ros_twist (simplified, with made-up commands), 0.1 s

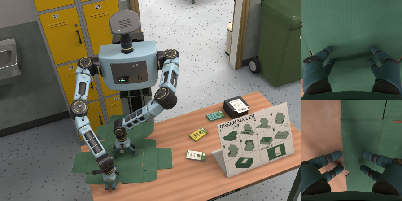R 526 -142 800, -17 0 -98, -98 5 17, 36, tips 19 -26 111, 19 26 110, -19 26 110, -19 -26 111. L 355 -74 816, 0 0 -100, -2 -100 0, 88, tips 19 53 131, 19 -52 131, -19 -52 132, -19 51 131. Base. Camera 1525 137 2223, -76 -2 -65, 4 100 -8

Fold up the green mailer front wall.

right_twist: {linear: {x: -0.033, y: 0.002, z: 0.003}, angular: {x: 0.00, y: 0.00, z: 0.00}}
right_gripper: {position: 0.036}
right_thumb: {thumb_x: 0.000, thumb_y: 0.000, thumb_z: 0.000}
right_index: {index_x: 0.000, index_y: 0.000, index_z: 0.000}
right_middle: {middle_x: 0.000, middle_y: 0.000, middle_z: 0.000}
right_ring: {ring_x: 0.000, ring_y: 0.000, ring_z: 0.000}
left_twist: {linear: {x: 0.000, y: 0.000, z: 0.000}, angular: {x: 0.00, y: 0.00, z: 0.00}}
left_gripper: {position: 0.087}
left_thumb: {thumb_x: 0.000, thumb_y: 0.000, thumb_z: 0.000}
left_index: {index_x: 0.000, index_y: -0.011, index_z: 0.001}
left_middle: {middle_x: 0.000, middle_y: 0.000, middle_z: 0.000}
left_ring: {ring_x: 0.000, ring_y: 0.000, ring_z: 0.000}
cmd_vel: {linear: {x: 0.000, y: 0.000}, angular: {z: 0.00}}
